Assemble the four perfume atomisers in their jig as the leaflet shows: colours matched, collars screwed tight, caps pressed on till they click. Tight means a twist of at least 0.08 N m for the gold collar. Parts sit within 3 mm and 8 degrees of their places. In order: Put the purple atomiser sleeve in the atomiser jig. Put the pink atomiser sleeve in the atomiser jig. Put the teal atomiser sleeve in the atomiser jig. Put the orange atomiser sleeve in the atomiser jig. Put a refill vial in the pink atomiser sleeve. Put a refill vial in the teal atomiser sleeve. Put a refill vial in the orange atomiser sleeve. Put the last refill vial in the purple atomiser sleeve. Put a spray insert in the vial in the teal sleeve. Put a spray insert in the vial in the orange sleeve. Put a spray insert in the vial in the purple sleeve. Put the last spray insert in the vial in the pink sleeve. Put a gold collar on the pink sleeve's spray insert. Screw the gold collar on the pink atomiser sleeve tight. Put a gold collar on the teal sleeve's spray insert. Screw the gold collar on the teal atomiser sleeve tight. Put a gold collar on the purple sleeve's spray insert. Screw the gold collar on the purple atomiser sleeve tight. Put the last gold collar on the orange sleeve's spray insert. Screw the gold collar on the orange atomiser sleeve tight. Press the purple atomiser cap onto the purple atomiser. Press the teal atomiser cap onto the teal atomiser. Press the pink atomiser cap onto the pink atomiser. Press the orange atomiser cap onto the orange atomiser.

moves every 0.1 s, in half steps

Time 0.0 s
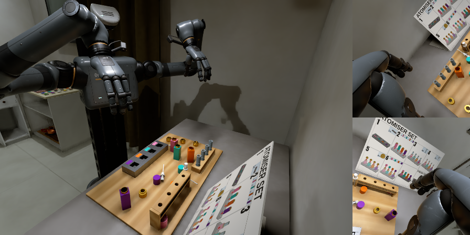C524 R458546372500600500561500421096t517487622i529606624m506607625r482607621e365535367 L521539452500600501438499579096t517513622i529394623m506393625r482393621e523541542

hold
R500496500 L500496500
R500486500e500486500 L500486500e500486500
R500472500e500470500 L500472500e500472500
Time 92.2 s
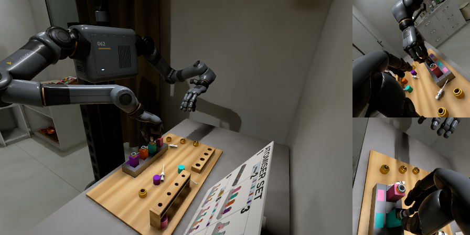C524 R475598410502600497587500549020t516528623i525565625m506565625r487540562e371537369 L518581456481594471551534579096t517513622i529394623m506393625r482393621e491558557

Rt501500500r500499505
Rr500500504
R500498500t500497500i500502500m500503500
R500482500t500492500i501508500m500508500
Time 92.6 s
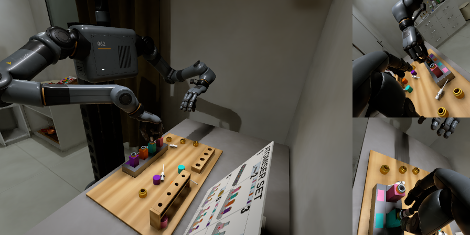C524 R475597410502600497587500549023t517527623i525566625m506567625r487540566e371537369 L518581456481594471551534579096t517513622i529394623m506393625r482393621e491558557

R501468497500504500500t500492500i501508500m500508500
R503476485500516500500
R508492468501532502500
R513506449503552501500
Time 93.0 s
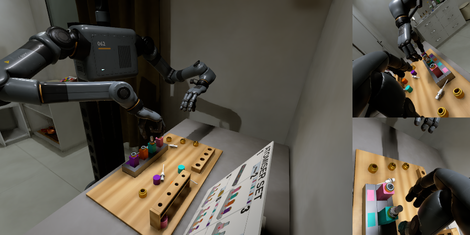C524 R477593405501600497595500532037t517520623i526574625m506574625r487540566e370536369 L518581456481594471551534579096t517513622i529394623m506393625r482393621e491558557

R517518434502568499500
R520528423502578499500
R522532422502582499500e507554530
R521536421500584500500
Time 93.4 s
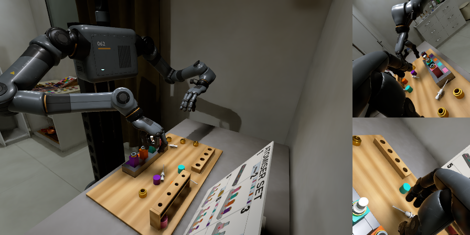C524 R481599389500600499597500474037t517520623i526574625m506574625r487540566e369547375 L517580456481594471551534579096t517513622i529394623m506393625r482393621e491558557

R521538421500582500500
R520540428500576500500
R518540438500566500500
R512534455500548500500
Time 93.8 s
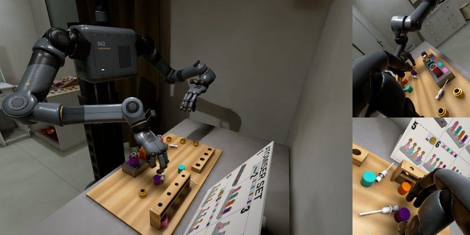C524 R485607374499600500570500429037t517520623i526574625m506574625r487540566e376558382 L518581456481594471551534579096t517513622i529394623m506393625r482393621e491558557

R507528471499530498500
R504516486497516499500
hold
R500500500
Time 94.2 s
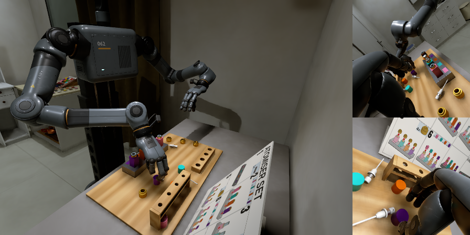C524 R486610372500600499562499422037t517520623i526574625m506574625r487540566e380560385 L518581456481594471551534579096t517513622i529394623m506393625r482393621e491558557

hold
R500504500
R500516500
R500530500
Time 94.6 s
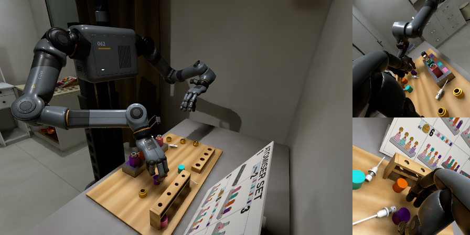C524 R486613371499600499562499422037t517520623i526574625m506574625r487540566e380561385 L518581456481594471551534579096t517513622i529394623m506393625r482393621e491558557

R500536500
R500534500e501502502
R500520500e501498497
Re500498500
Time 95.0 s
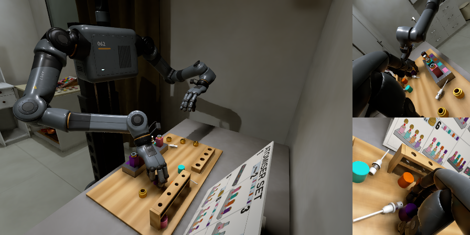C524 R486618371500600499562499422037t517520623i526574625m506574625r487540566e380561386 L518581456481594471551534579096t517513622i529394623m506393625r482393621e491558557

hold
R498500501t500503500i500497500m500497500
Rt500505500i500495500m500494500
R500500500t500505500
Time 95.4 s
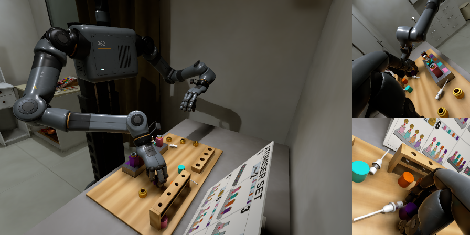C524 R485618372500600499562499422032t517522623i526571625m506571625r487540566e380561386 L518581456481594471551534579096t517513622i529394623m506393625r482393621e491558557

Rt500504500i500495500m500494500
Rt500504500i500495500m500494500
Ri500495500m500494500
Rt500499500i500495500m500497500
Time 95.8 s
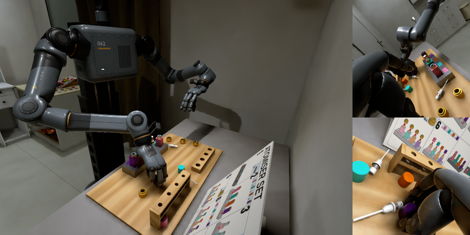C524 R486618372500600499562499422022t517526624i525565625m506564625r487540566e380561386 L518581456481594471551534579096t517513622i529394623m506393625r482393621e491558557

Rt500505499i500498499m500497498
Rt502517496i500494498m500493497r500501498
Rt503528491i499490496m500489495r500500497
Rt503528490i499488496m500488495
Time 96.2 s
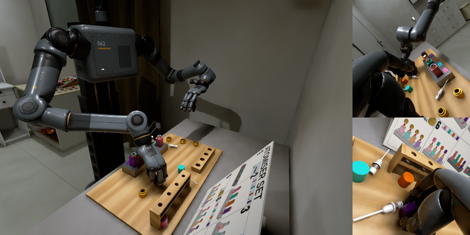C524 R486618372500600499562499422019t517529623i525565624m506563625r487540564e380561386 L518581456481594471551534579096t517513622i529394623m506393625r482393621e491558557

Rt503527490i499485495m500486494r500500497
Rt503524492i499487496m500487495r500500497
Rt502518494i499490497m500489496r500500497
R500498500r500500497
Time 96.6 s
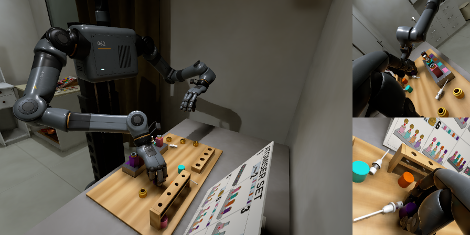C524 R486618372500600499562499422019t516528623i525564624m506563625r487540561e380561386 L518581456481594471551534579096t517513622i529394623m506393625r482393621e491558557

R497486499t503519494
R489476497r500501497
R468484492
R453496489
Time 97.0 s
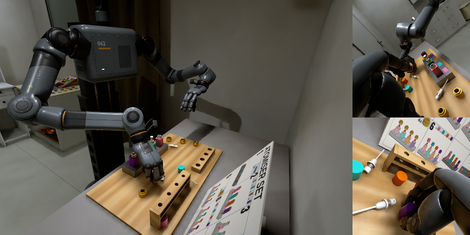C524 R483615371500600499562499422019t517528623i525564624m506563625r487541558e377560385 L518581456481594471551534579096t517513622i529394623m506393625r482393621e491558557

R464512492m500490496r500501499
R482522496
R495516498
R500506500501500502500
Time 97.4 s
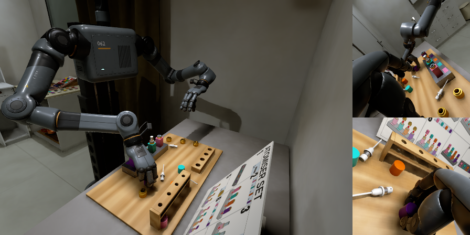C524 R477618370500600499562500422019t517528623i525564624m506563625r487542557e372560386 L518581456481594471551534579096t517513622i529394623m506393625r482393621e491558557

hold
hold
Rt502514496i499492498m500492497r500501500
Rt501505499i500497499m500497499
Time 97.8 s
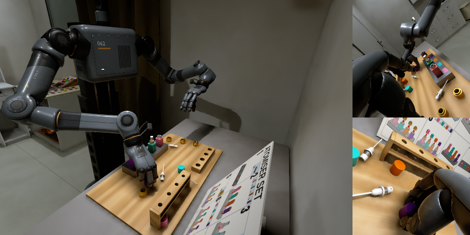C524 R477618370499600499562500422019t517528623i525565624m506563625r486542557e372560386 L517581456481594471551534579096t517513622i529394623m506393625r482393621e491558557

Rt500499500i500501500m500501500r500499500
Rt500499500i500501500r500499500
Rt500499500i500502500m500502500
Rt500498500i500502500m500502500
